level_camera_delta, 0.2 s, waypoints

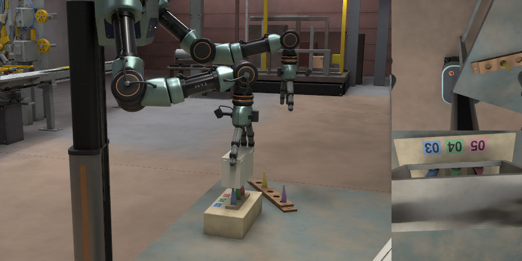R 129 368 1419, -2 100 2, 34 -1 94, 126, tips 0 -83 140, 12 80 143, -12 80 143. L 340 290 1872, 0 100 0, -4 0 -100, 126, tips 0 75 145, 12 -74 147, -12 -74 147. Base. Camera 1395, 0 20 98, 100 0 0

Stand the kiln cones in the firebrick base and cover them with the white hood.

R509523494504500506500t500522508i500482507m500482507 L501500500500500500500 B500500500
